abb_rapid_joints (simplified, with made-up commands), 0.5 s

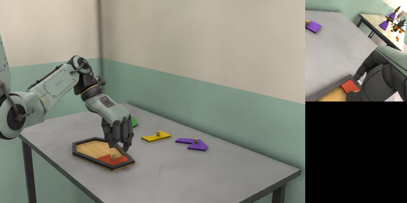R joints -18 4 99 -40 -107 96, 507 -2 59, 7 -2 -100, 4 -100 2, 18, tips 20 31 148, 20 82 150, 8 54 85, -13 48 78. Torso joints 619. Camera -254 -688 483, 78 57 -27, 59 -81 0
MoveAbsJ [-17.8,4.2,98.8,-39.7,-106.8,96.2], v10, fine, tool0;
g_MoveTo 18.2;
Set_thumb [19.7,30.5,148.5];
Set_index [20.2,81.8,150.1];
Set_middle [7.6,53.8,85.2];
Set_ring [-13.5,48.1,78.2];
Set_torso [619.3];

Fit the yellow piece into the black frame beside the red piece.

MoveAbsJ [-14.3,19.6,78.6,-38.2,-98.8,91.0], v300, fine, tool0;
g_MoveTo 16.4;
Set_thumb [19.7,31.1,148.5];
Set_index [20.1,80.9,149.4];
Set_middle [7.7,53.2,88.4];
Set_ring [-13.5,48.2,79.3];
